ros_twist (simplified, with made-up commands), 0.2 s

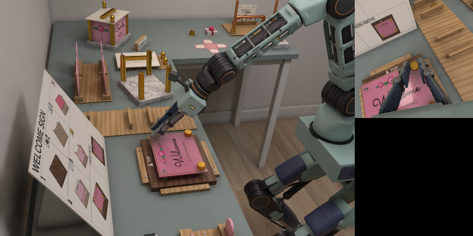R 644 -14 76, 60 -13 -79, -19 -98 1, 24. Base. Camera 823 893 761, -21 -80 -57, -97 21 6

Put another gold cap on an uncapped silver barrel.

twist: {linear: {x: 0.000, y: 0.000, z: 0.000}, angular: {x: 0.01, y: -0.01, z: 0.00}}
gripper: {position: 0.034}
cmd_vel: {linear: {x: 0.000, y: 0.000}, angular: {z: 0.00}}
